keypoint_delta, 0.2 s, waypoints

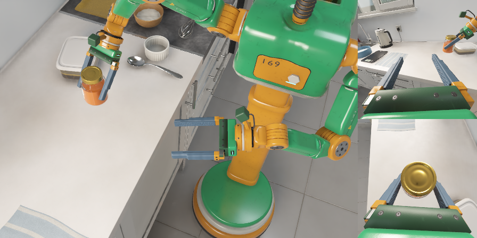R -230 839 692, -37 75 -54, -83 0 57, 72. L 19 749 473, -98 17 7, 7 1 100, 80. Camera 972, 2 82 58, 100 -3 0

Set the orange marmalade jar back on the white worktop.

R503543500491502508508501497 L500500500501500500501500500
